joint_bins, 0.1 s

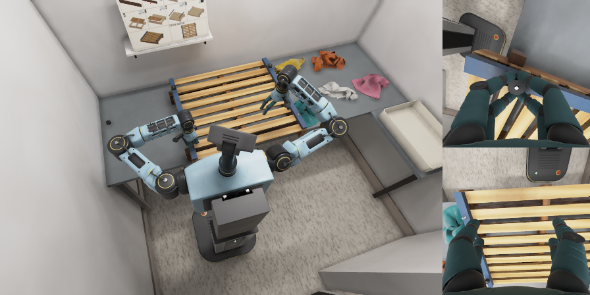R joints 145 80 -116 116 -69 111 128, 362 -350 315, 0 0 -100, 0 100 0, 112, tips 19 -66 131, 19 66 131, -19 66 131, -19 -66 131. L joints 89 43 -87 125 91 -92 -75, 363 105 155, 0 0 -100, 92 40 0, 1, tips 19 8 131, 19 -9 130, -19 -7 130, -19 8 131. Torso joints 678. Base. Camera -266 125 1245, 45 -14 -88, -26 -96 2

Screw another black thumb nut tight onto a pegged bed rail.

128 128 128 128 128 128 128 255 128 128 128 128 128 128 128 128 128 128 128 128 127 128 129 128 127 128 86 5 128 128 128 128 128 128 128 128 128 128 128 128 128 128 128 128
